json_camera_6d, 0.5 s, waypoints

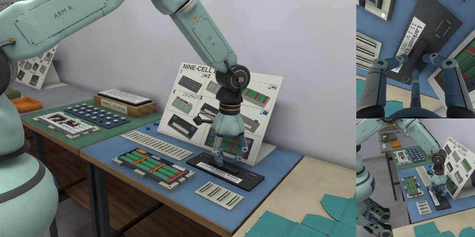R 142 122 851, -2 94 33, 67 -23 70, 36, tips 0 -26 147, 23 13 146, -22 13 146. Base. Camera 442, 2 -94 -34
{"arm": {"position": [0.142, 0.122, 0.851], "rotation": [-0.739, -0.241, 0.629, 0.673, -0.233, 0.702], "gripper": 0.036, "thumb": [0.000, -0.026, 0.147], "index": [0.023, 0.013, 0.146], "middle": [-0.022, 0.013, 0.146]}, "base": [0.000, 0.000, 0.000]}

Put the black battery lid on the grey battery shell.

{"arm": {"position": [0.142, 0.137, 0.857], "rotation": [-0.739, -0.241, 0.629, 0.673, -0.234, 0.702], "gripper": 0.036, "thumb": [0.000, -0.026, 0.146], "index": [0.023, 0.013, 0.146], "middle": [-0.022, 0.013, 0.146]}, "base": [0.000, 0.000, 0.000]}
